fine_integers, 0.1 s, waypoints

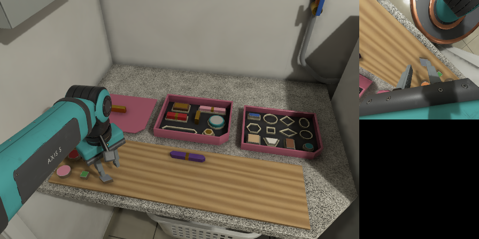R 366 -13 66, 0 -1 -100, -76 65 -1, 36. Camera -86 -274 678, 73 10 -68, 11 -99 -2
36557,-1304,6583,13149,-28531,123,3588

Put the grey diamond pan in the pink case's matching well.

36024,418,5709,13663,-28336,-62,3587
